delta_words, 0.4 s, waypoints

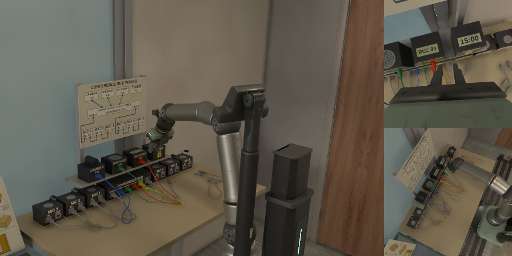R -147 616 1742, -32 87 38, 76 0 65, 25. Base. Camera 806, 1 28 96, 100 -4 0

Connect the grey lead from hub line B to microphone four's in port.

R right 67 down 25 away 47 cw 14 B500500500
